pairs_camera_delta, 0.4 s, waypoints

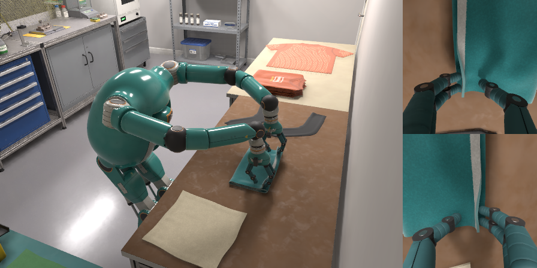R 244 191 1340, 17 87 46, 89 7 -46, 30, tips 0 -24 146, 12 24 147, -12 23 147. L 337 70 1518, 19 87 46, -89 -5 45, 30, tips 0 24 146, 12 -23 146, -12 -23 146. Base. Camera 1738, -3 -85 -53

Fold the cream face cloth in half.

R: position x=+15 y=-15 z=-18 grip=+1 thumb thumb_x=+0 thumb_y=+0 thumb_z=+0 index index_x=+0 index_y=+1 index_z=-1 middle middle_x=+0 middle_y=+0 middle_z=+0 | L: position x=+14 y=-15 z=-18 grip=-1 thumb thumb_x=+0 thumb_y=+0 thumb_z=+0 index index_x=+0 index_y=+0 index_z=+0 middle middle_x=+0 middle_y=+0 middle_z=+0 | base forward=+0 left=+0 turn_left=+0.0
